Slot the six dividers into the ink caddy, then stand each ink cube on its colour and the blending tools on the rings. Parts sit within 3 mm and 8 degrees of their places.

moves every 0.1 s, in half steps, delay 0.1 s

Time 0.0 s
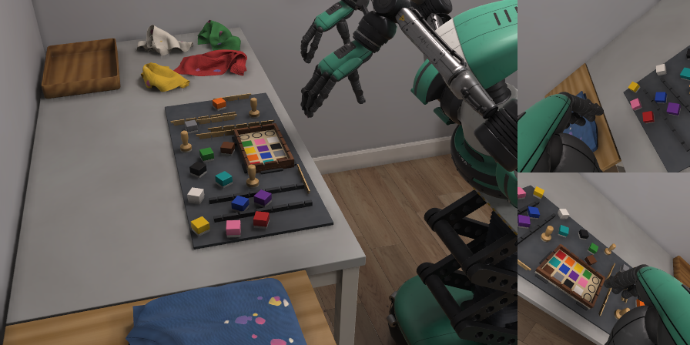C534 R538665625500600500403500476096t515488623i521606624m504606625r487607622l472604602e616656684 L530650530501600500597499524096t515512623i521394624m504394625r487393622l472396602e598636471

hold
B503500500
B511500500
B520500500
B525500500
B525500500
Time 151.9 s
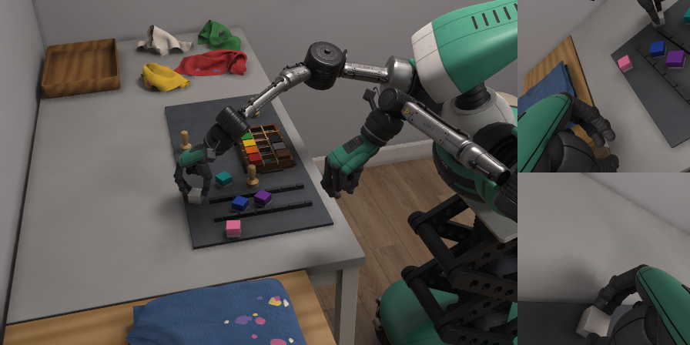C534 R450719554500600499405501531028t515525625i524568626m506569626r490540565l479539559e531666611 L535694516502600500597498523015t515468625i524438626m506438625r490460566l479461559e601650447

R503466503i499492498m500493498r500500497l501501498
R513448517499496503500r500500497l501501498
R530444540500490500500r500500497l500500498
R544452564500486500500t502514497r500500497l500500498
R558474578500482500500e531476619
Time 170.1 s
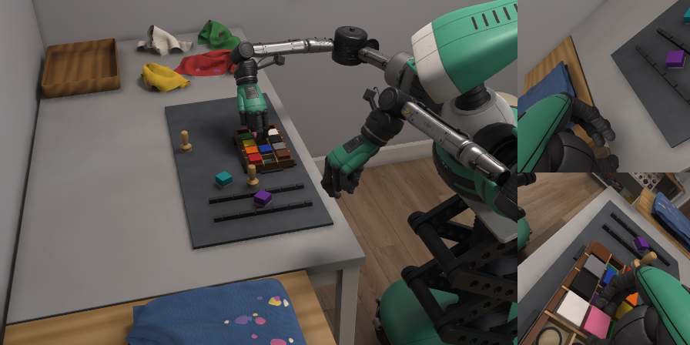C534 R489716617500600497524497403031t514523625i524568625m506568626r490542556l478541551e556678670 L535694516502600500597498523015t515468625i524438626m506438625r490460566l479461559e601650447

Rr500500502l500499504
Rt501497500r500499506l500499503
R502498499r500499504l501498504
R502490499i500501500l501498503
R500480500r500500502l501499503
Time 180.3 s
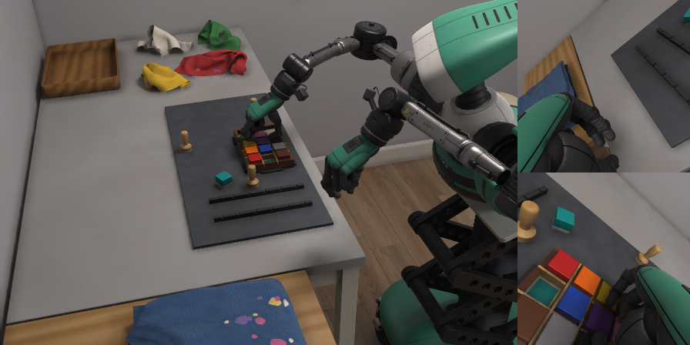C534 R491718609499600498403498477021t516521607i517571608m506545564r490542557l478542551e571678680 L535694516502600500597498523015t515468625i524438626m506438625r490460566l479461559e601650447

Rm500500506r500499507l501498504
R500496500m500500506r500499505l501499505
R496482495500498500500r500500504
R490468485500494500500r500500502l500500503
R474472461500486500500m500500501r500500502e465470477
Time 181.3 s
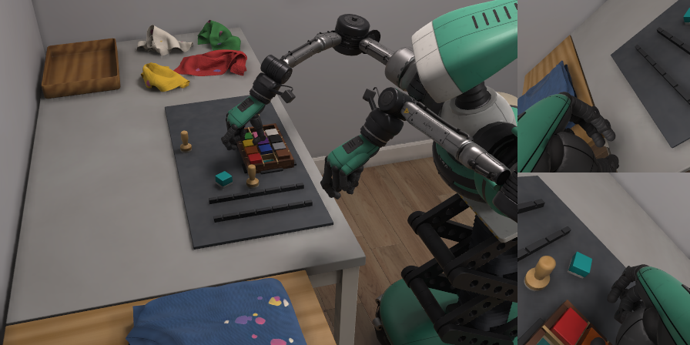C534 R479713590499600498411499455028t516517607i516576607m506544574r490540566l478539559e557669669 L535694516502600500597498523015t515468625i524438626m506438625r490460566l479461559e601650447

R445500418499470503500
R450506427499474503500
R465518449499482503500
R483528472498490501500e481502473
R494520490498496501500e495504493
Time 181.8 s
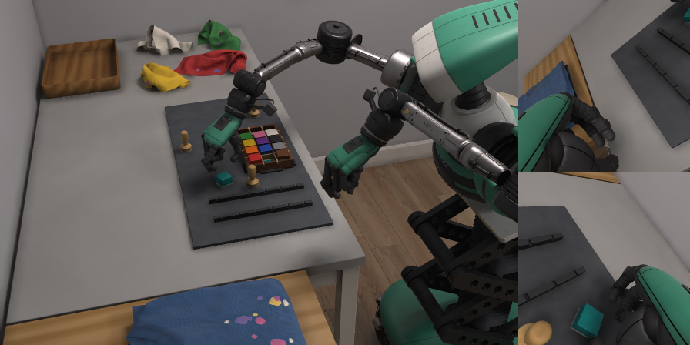C534 R467716572499600498423498436028t516517607i516576607m506544574r490540566l478539560e542667652 L535694516502600500597498523015t515468625i524438626m506438625r490460566l479461559e601650447

R497506499e500502500
hold
hold
hold
hold
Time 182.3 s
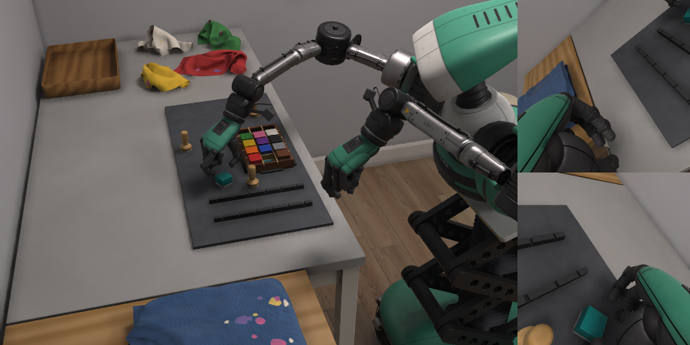C534 R466717571499600498424497436028t516517607i516576607m506544574r490540566l478539560e541667651 L535694516502600500597498523015t515468625i524438626m506438625r490460566l479461559e601649447

R500506500502502499500
R501514502501504497500
R501520502
R500520500
R502514499
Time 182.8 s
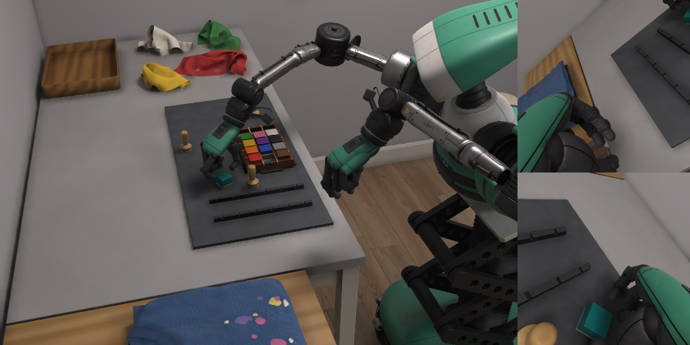C534 R466721572500600498422499437028t516517607i516576607m506544574r490540566l478539560e541668651 L535694516502600500597498523015t515468625i524438626m506438625r490460566l479461559e601649447

R502508499
hold
R500500500
Rt500504499i500497500
Rt501506499i501495500
hold
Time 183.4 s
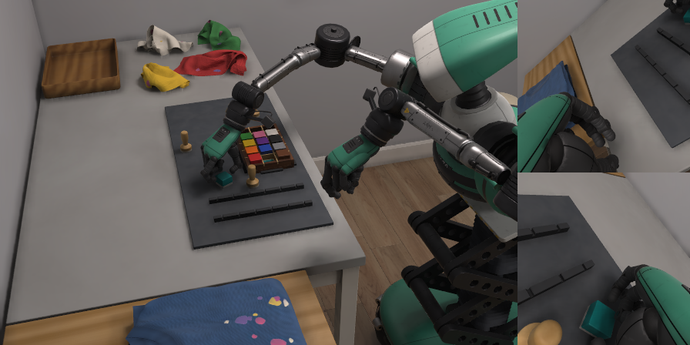C534 R466722571500600498422499437027t516518607i516576607m506544574r490540566l478539560e541669651 L535694516502600500597498523015t515468625i524438626m506438625r490460566l479461559e601649447

Rt501503500i501495500
Ri500495500
Ri500495500
Rt500502500i500495500
Rt500504500i500500501
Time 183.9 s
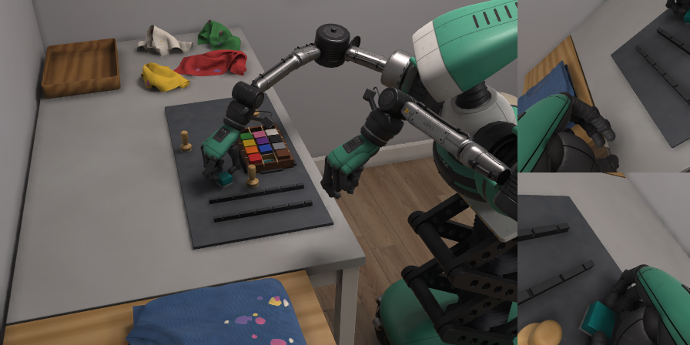C534 R466722571500600498422499437018t517523606i517568607m506544574r490540566l478539560e541669651 L535694516502600500597498523015t515468625i524438626m506438625r490460566l479461559e601649447

Rt500501499i500499499
Rt500503499i501496498m500500497r500500498l501501498
Rt500505498i501493497r500500497
Ri501494498m500500497l501501497
Rt500506499i501493498m500500497r500500497
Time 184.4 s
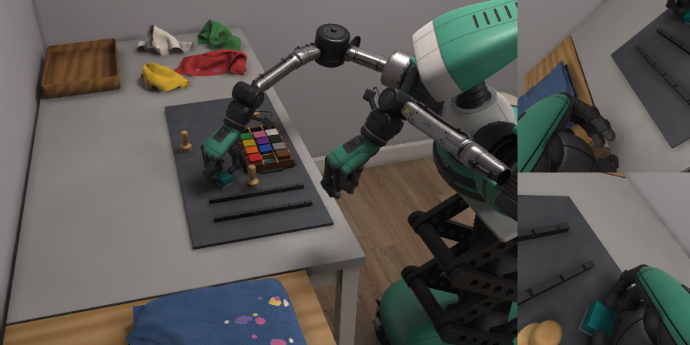C534 R466722571500600498422499437016t517524606i517567607m506544573r490540565l479539558e541669651 L535694516502600500597498523015t515468625i524438626m506438625r490460566l479461559e601649447

Rm500500497r500500497l500500498
Rm500500497r500500497l500500498
R500498500m500500497r500500497l500500498
R501482502
R503464503500502500500m500500497r500501497l500501498
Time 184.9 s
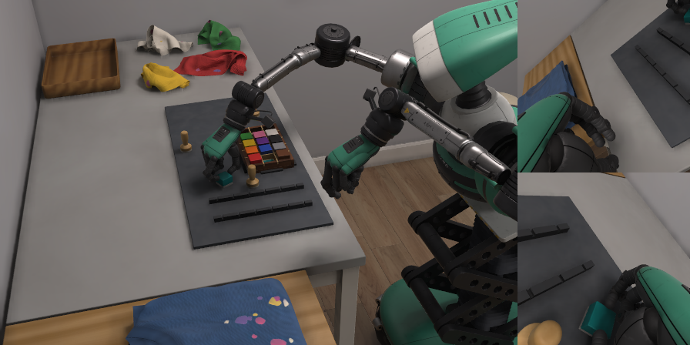C534 R466722571500600498422499437016t517525607i517567608m506544567r490540560l479540555e541669651 L535694516502600500597498523015t515468625i524438626m506438625r490460566l479461559e601649447

R518446512500508500500
R537442524500516500500i501493497m500500497l500501498
R557458536501524502500e541478546
R569480544501532502500m500501498r499501499l500501499e549484554
R574494548500534500500
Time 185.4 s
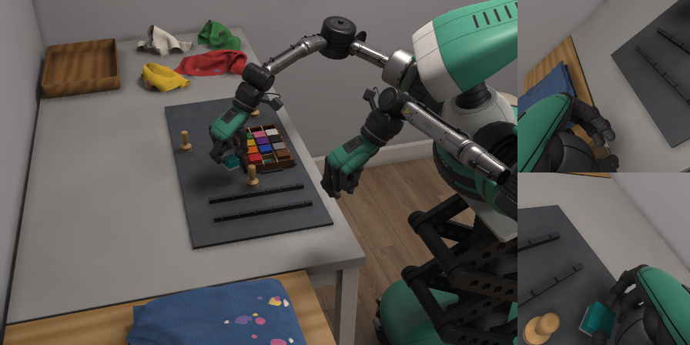C534 R473711576499600498416498446016t517525607i517567608m506544563r490541557l478541552e546665657 L535694516502600500597498523015t515468625i524438626m506438625r490460566l479461559e601649447

R574498548499534498500
R571500545501532497500
R565500539502528499500
R548506529502520499500
R529514519502514499500
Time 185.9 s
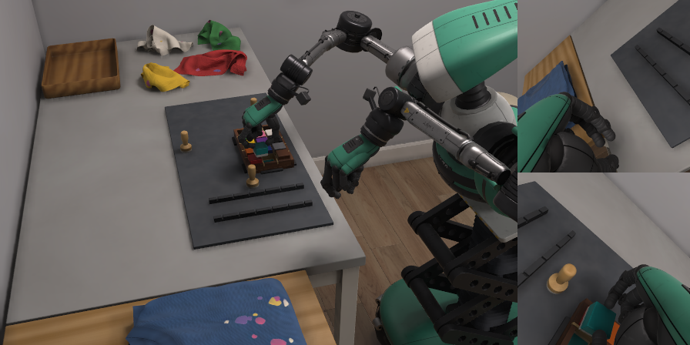C534 R492710588498600498404498472016t517525607i517567608m506545562r490542556l478542551e559667670 L535694516502600500597498523015t515468625i524438626m506438625r490460566l479461559e601650447

R514512509
hold
hold
R500500500499500498500
hold
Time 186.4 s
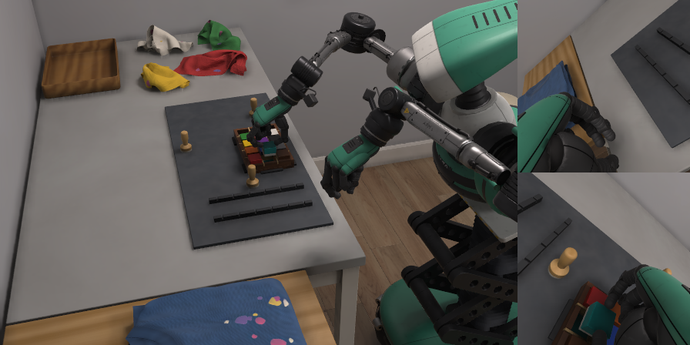C534 R496712591498600499402498478016t517525607i517567608m506545562r490542556l478542551e561669672 L535694516502600500597498523015t515468625i524438626m506438625r490460566l479461559e601650447

hold
R499508498499500498500
R497516499498502494500
R497520499
R499518498
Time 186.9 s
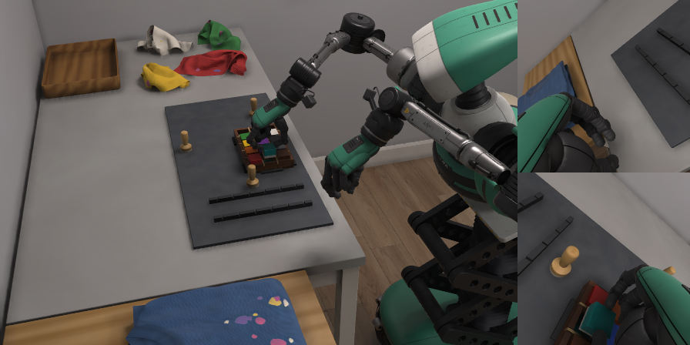C534 R495714591501600498402500479016t517525607i517567608m506545562r490542556l478542551e560669672 L535694516502600500597498523015t515468625i524438626m506438625r490460566l479461559e601650447

R502514499
R502510499t501504498i501495498r500501500
R500508500t500501499i500498499
R500508500t500499500i500501500r500499500
Rt499498500r500499500
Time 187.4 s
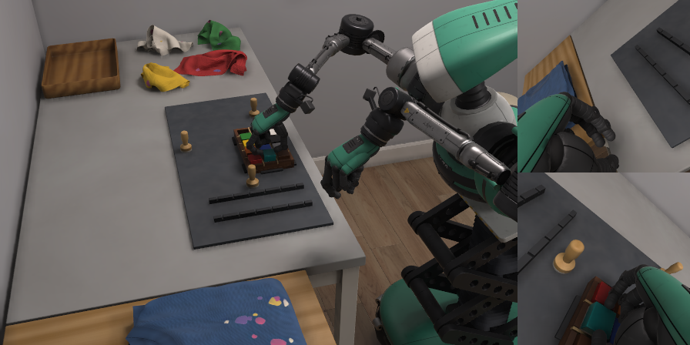C534 R495718590502600498402501479016t517525607i517567608m506545562r490543556l478542551e560670672 L535694516502600500597498523015t515468625i524438626m506438625r490460566l479461559e601650447

Rt499497500i499503500
Rt499494500i499507500m500499504r500500503l501498502
Rt499494500i499508500m500498507r500499504l500499503
Rm500498508l500498505
Rt500499499m500500506r500499506l500499503
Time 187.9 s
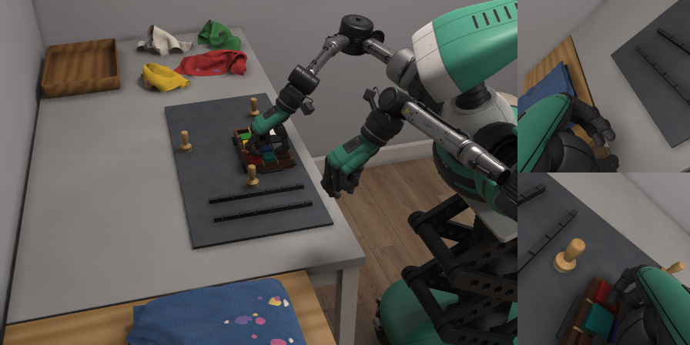C534 R495718590502600498402501479025t516519607i516574608m506544566r490541559l478541553e560671672 L535694516502600500597498523015t515468625i524438626m506438625r490460566l479461559e601650447

R500492500m500501505
R500480500r500500504l501500502e500488496
R501464497m500500502r500500502
R500452496
R496450491r500500501l500500502
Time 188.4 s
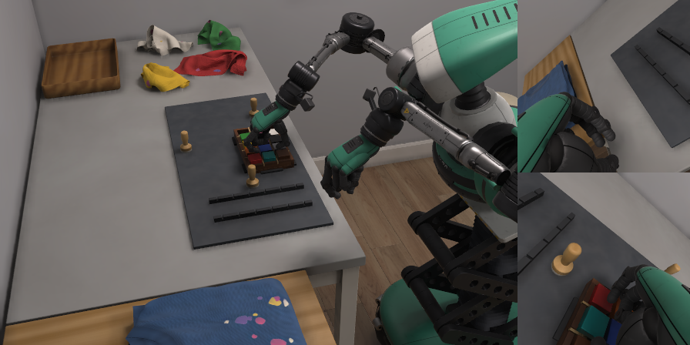C534 R495715590501600498402501479027t516518606i516576608m506544574r490540565l479540558e560669671 L535694516502600500597498523015t515468625i524438626m506438625r490460566l479461559e601650447

R494458483
R494472485
R496488491
R499496498
hold
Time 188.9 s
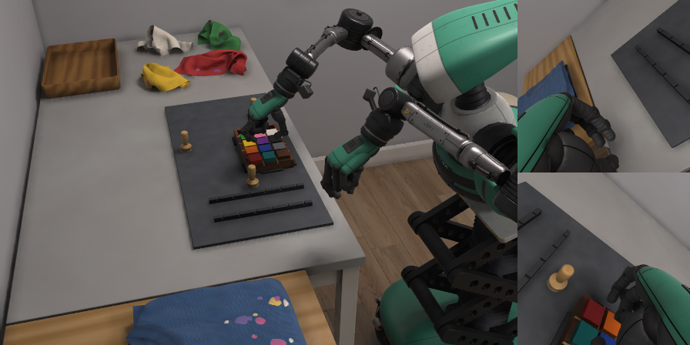C534 R494706587502600498402501479027t516518606i516576608m506543574r490540566l478540559e558665669 L535694516502600500597498523015t515468625i524438626m506438625r490460566l479461559e601650447

hold
Rt500499502i500501502m500500501
Rt501495509i500507510m499501512
Rt503486515i502518516m498510532
Rt498477515i505524513m499539546
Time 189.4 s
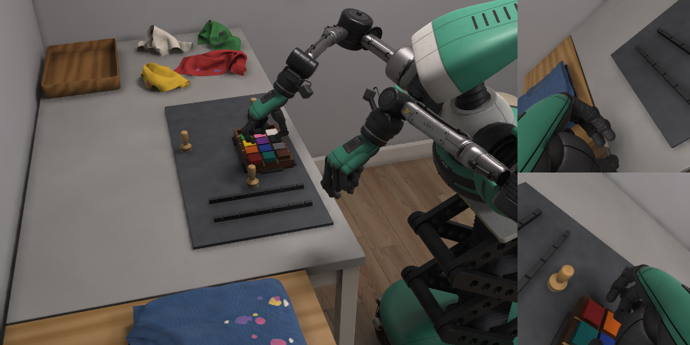C534 R494706587502600498402501479033t517514612i516582616m506543582r490540566l478540559e558665669 L535694516502600500597498523015t515468625i524438626m506438625r490460566l479461559e601650447

Rt498477507i507519505m501559536
Rt498486501i506507501m502544517
Rt499493498i503503499m502525501
Rm500511499
Rm500507500
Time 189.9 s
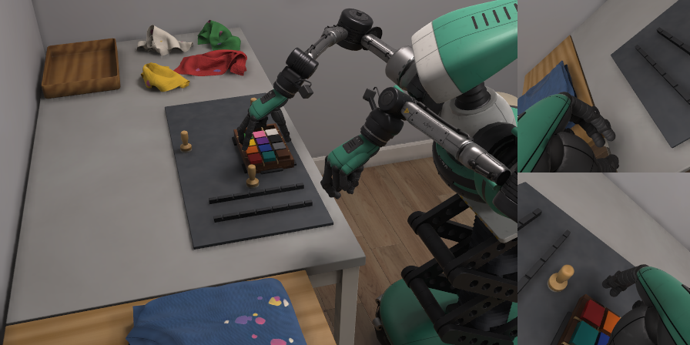C534 R494706587502600498402501479096t515489623i523605625m506601625r490540566l478540559e558665669 L535694516502600500597498523015t515468625i524438626m506438625r490460566l479461559e601650447

R499494498t500508501i500493501m500494500
R498478494t500515502i500487501m500487500
R496470491t500517501i500485501m500488500
R494478485t500514500i500488500m500488500
R492490479501500502500t500512500i500488500m500488500
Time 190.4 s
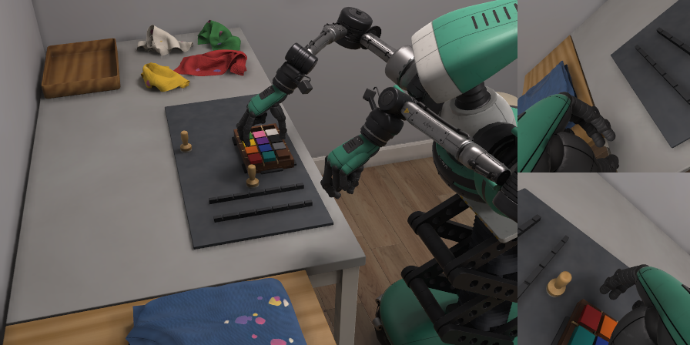C534 R493702586502600498402501479073t515504624i523591625m506593625r490540566l478540559e557664667 L535694516502600500597498523015t515468625i524438626m506438625r490460566l479461559e601650447

R489498478t500513500i500489500m500488500
R490498480t500514500i500488500m500488500e490484485
R492498479i500489500m500488500
R492498479t500501500i500498500m500498500r500500499
R492500479t500497500i500499500m500499500r500500499
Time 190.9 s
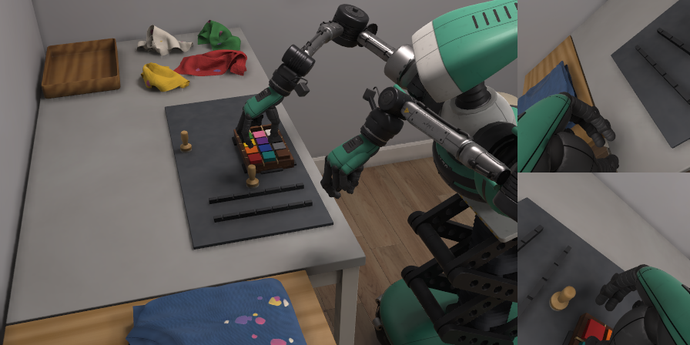C534 R491701580501600498402501479036t515522624i523573626m506574625r490540566l478540559e554660663 L535694516502600500597498523015t515468625i524438626m506438625r490460566l479461559e601649447

R490498480501498502500t500498500i500499500m500499500r500501500
R490500480t500504499i500496499m500496499r500500499
R492500479t500503500i500497500m500497500r500500501
R492500479m500499500r500499500
R492500479t500499500i500501500r500500501
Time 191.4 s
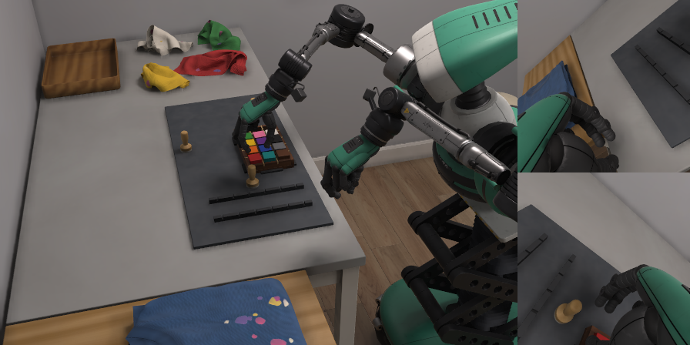C534 R489701575500600499402500478034t515522624i523571625m506572625r490540566l478540559e550658658 L535694516502600500597498523015t515468625i524438626m506438625r490460566l479461559e601650447

R490500480t500501500i500499500m500499500
R491500482t501506499i500497499m500497499r500500499l501500499
R494502485t500499500i500501500m500501500r500500499l501499500
R496506491t500499500i500501500m500501500r499500500
R498508494t500498501m500501501r500500501
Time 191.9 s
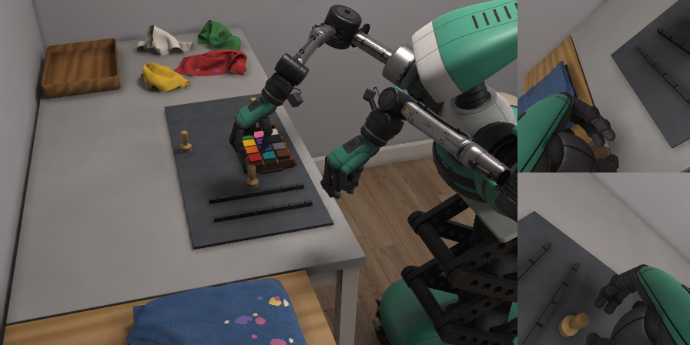C534 R486701570501600499402500478032t515524624i523570625m506571625r490540565l479539559e547657654 L535694516502600500597498523015t515468625i524438626m506438625r490460566l479461559e601650447

R499508496501500502500
R499508496
R498508494
R498508494
R499508496
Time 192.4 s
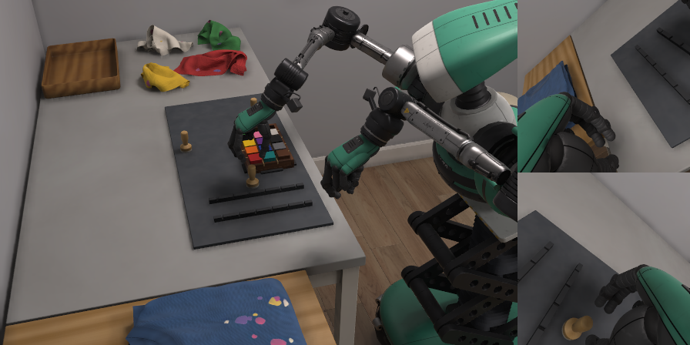C534 R486704569500600499402500478033t515523625i523571625m506571625r490540566l479539560e546658653 L535694516502600500597498523015t515468625i524438626m506438625r490460566l479461559e601650447

hold
hold
hold
R500510500e501494497
R500522500
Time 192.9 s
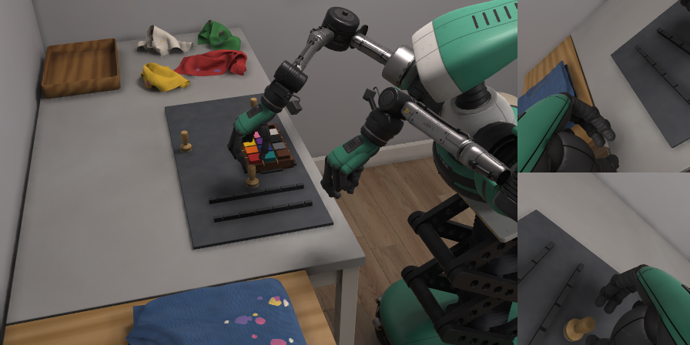C534 R485705569500600499402499478033t515523625i523571625m506571625r490540566l479539560e546658652 L535694516502600500597498523015t515468625i524438626m506438625r490460566l479461559e601650447

R500530500
R500530500t500504500i500498500m500497500
R500524500t500506500i500496500m500495500
R502514499t500506500m500495500
R502506499t500505500i500496500m500494500
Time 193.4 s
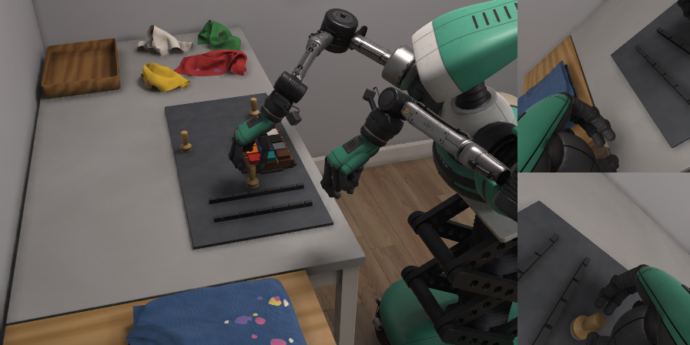C534 R485712568500600499402500478026t515527625i523568625m506568626r490540566l479539560e545659652 L535694516502600500597498523015t515468625i524438626m506438625r490460566l479461559e601650447

Rt500505500i500496500m500495500
Rt500504500i500496501m500494500
Rt500505500i500496500m500494500
R500496500t499500500i500495500m500499500
R501478502i500494499m500500499
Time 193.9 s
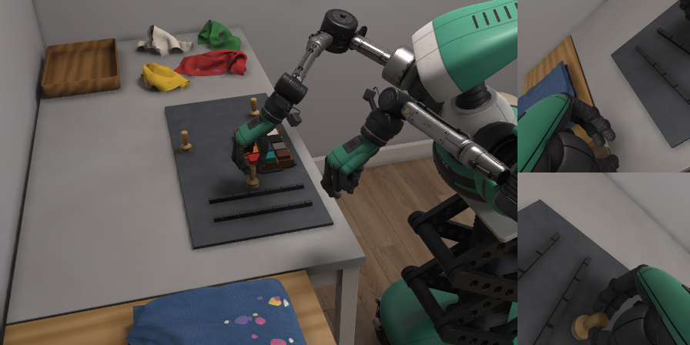C534 R485712568500600499402500478015t516532625i523562626m506561626r490540566l479539560e545659652 L535694516502600500597498523015t515468625i524438626m506438625r490460566l479461559e601650447

R499456509500498500500i500497500
R498442533500490500500t501509498i500500499m500495499r500500499
R495442560500484500500t502514496i499498499m500493498r500500497l500500498
R491464587500478500500t502512497m500494498l501500497
R488484601500474500500i499496499m500494497r500500497e552532568
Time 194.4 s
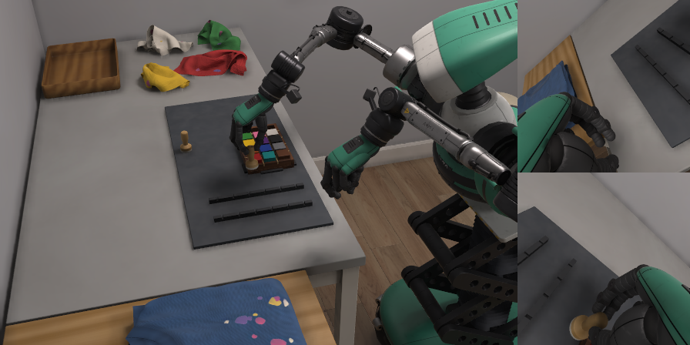C534 R484701577499600499404499470013t515533625i524561625m506561626r490540564l479539558e549659658 L535694516502600500597498523015t515468625i524438626m506438625r490460566l479461559e601650447

R488498608500472500500i499495498r500500497l501501497e552538562
R488498608500470500500t501512497m499493497r500500497e551538553
R488500608500470500500t501513496i499494498r500500497l500500498
R487500606500470500500t501515495m499492497r500500497l500500498
R488500603500472500500l500500498
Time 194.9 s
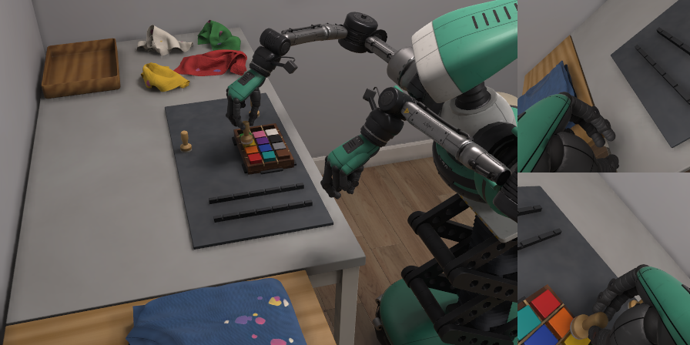C534 R481700603499600498414498449012t516533625i523561625m506560625r490540561l479539555e562669673 L535694516502600500597498523015t515468625i524438626m506438625r490460566l479461559e601650447

R489500594500474500500t501514496r500501498l500501498
R493508571501480502500t500513496i499493498
R496514545501488502500
R499510520502494499500r499501499l500501499
R500502506
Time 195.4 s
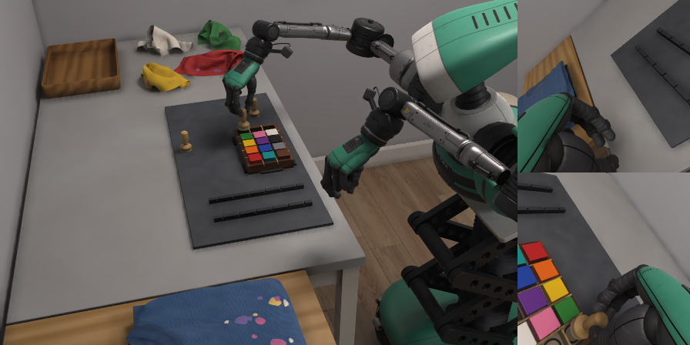C534 R479702624498600498426497433012t516534625i524561625m505560625r491540558l479540552e569675678 L535694516502600500597498523015t515468625i524438626m506438625r490460566l479461559e601650447

R500498500
Rr500501499l500501499
R500500500
R502508499501500504500
R501516497501500508500r500502499
R501520497
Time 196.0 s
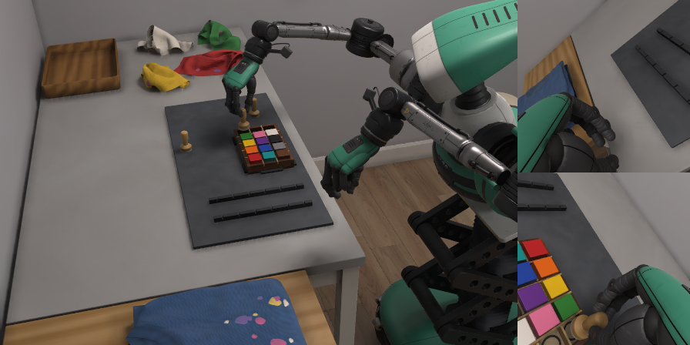C534 R479703625498600499426497432011t516534625i524561625m506560625r490542556l478542551e569676678 L535694516502600500597498523015t515468625i524438626m506438625r490460566l479461559e601650447

R502522499
R500524500
R500522500t500510497i499495498m500494497
R500516500t500503499i500498499m500498499
R500510500t500499500i500501500m500501500
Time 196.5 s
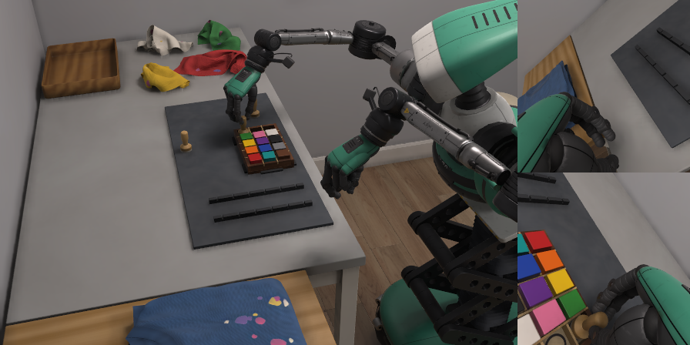C534 R479709624495600499426496433012t515534625i524561625m506560625r490543556l478542551e570678679 L535694516502600500597498523015t515468625i524438626m506438625r490460566l479461559e601650447

Rt500499500i500502500
Rt500499500i500502500m500502500
Rt500498500i500502500m500503500
Rt500494500i500505500m500506500r500499501l500499501
Rt500491500i500508500m500509500r500499502
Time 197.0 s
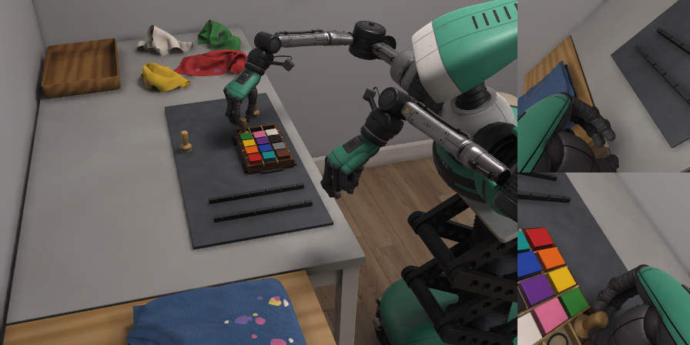C534 R478710624495600499426496433017t515531625i524564625m506562626r490543556l478542551e571678679 L535694516502600500597498523015t515468625i524438626m506438625r490460566l479461559e601650447

Rt500493500i500506500r500498506l501498505
Rm501504500r500499504l501499504
Rr500498506l501499506
R502484499r500499505
R500464500l500499503
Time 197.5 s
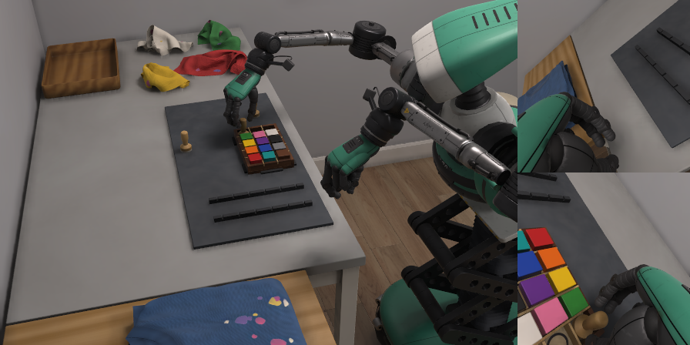C534 R478710624495600499426496433033t515523625i524571625m506571626r490541562l479540556e571678679 L535694516502600500597498523015t515468625i524438626m506438625r490460566l479461559e601650447

R479454495
R450456487r500500501l500500501e453462467
R424472480501500497500e437454454
R408486478e426462441
R403498475499500498500e419472428
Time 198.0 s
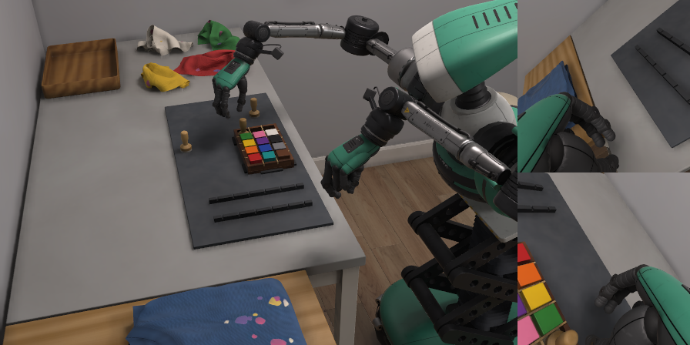C534 R469700622496600498426496432033t515522625i524571625m506571626r490540566l479539559e562671673 L535694516502600500597498523015t515468625i524438626m506438625r490460566l479461559e601650447

R400500474499500498500e418478416
R403498475e423484405
R407500476500502500500
R431512482
R459526488
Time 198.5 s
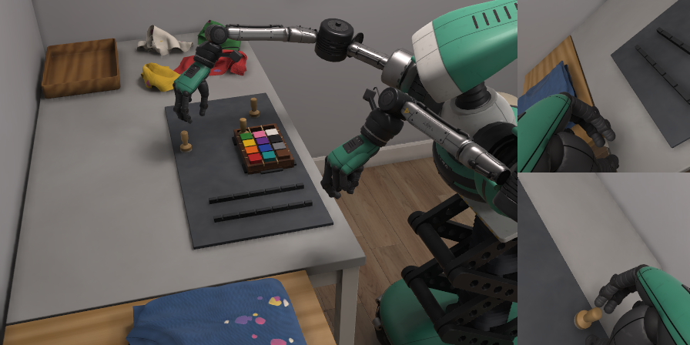C534 R444700616499600498426498432033t515522625i524571625m506571626r490540566l479539559e541666649 L535694516502600500597498523015t515468625i524438626m506438625r490460566l479461559e601650447

R481524496501500502500
hold
hold
hold
R500512500
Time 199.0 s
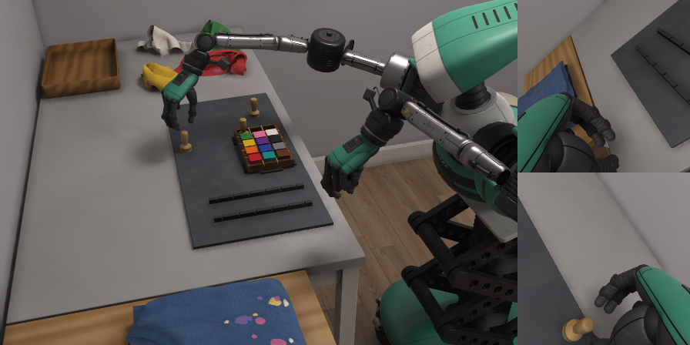C534 R438704614498600498426497433033t515522625i524571625m506571626r490540566l479539559e537668642 L535694516502600500597498523015t515468625i524438626m506438625r490460566l479461559e601650447

R500526500
R500532500
R500530500t500504500i500498501m500497500
R499522498t500506500i500496501m500494500
R499514498t500506500i500495500
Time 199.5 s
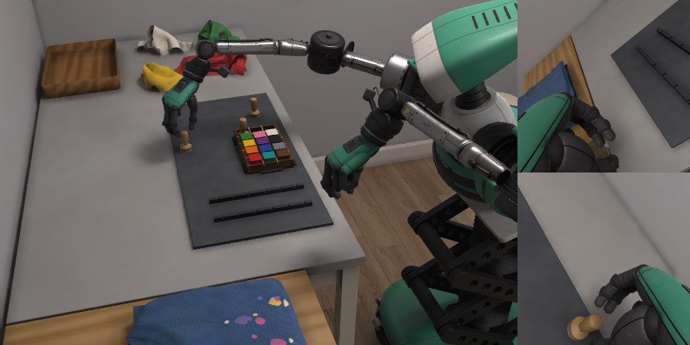C534 R438710614498600498426497433032t515523625i524571625m506571626r490540566l479539559e537671644 L535694516502600500597498523015t515468625i524438626m506438625r490460566l479461559e601650447

R502508499t500505500i500493500m500494500
Rt500505500i500493500m500494500
Rt500505500i500493500m500494500
Rt500505500i500493500m500494500
R500494500t500501499i500496499m500498499
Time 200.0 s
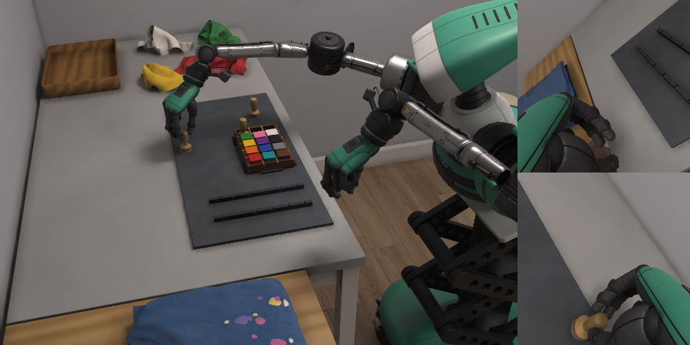C534 R438712614498600498426497433015t516531625i524561626m507561626r490540566l479539559e537672644 L535694516502600500597498523015t515468625i524438626m506438625r490460566l479461559e601650447

R501476502t500507498i499496498m500497498
R501452502t501513496i499496498m499496497r500500497l500500497
R505424502500498500500t501516495i499495498m499494497l501500497
R517406504499496498500i499494498r500500497
R541410512500488500500i498493498r500500497l501501498e519458523
